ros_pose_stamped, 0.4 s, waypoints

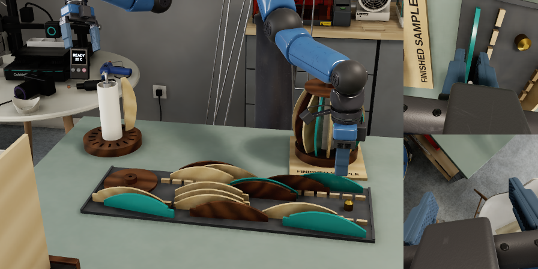R 549 23 1072, 3 53 -85, 85 43 31, 94. L 77 766 930, 0 0 -100, 51 86 0, 17. Base. Camera 755 1780 1593, -28 -85 -43, -94 33 -2
right_pose: {position: {x: 0.5488, y: 0.0231, z: 1.0718}, orientation: {x: -0.470, y: -0.838, z: -0.250, w: 0.121}}
right_gripper: {position: 0.0940}
left_pose: {position: {x: 0.0773, y: 0.7662, z: 0.9303}, orientation: {x: -0.267, y: -0.964, z: -0.001, w: 0.002}}
left_gripper: {position: 0.0170}
base: {forward: 0.0000, left: 0.0000, turn_left: 0.000}

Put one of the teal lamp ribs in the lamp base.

left_pose: {position: {x: 0.0774, y: 0.7660, z: 0.8979}, orientation: {x: -0.271, y: -0.963, z: 0.001, w: 0.002}}
base: {forward: -0.0002, left: 0.0000, turn_left: 0.000}
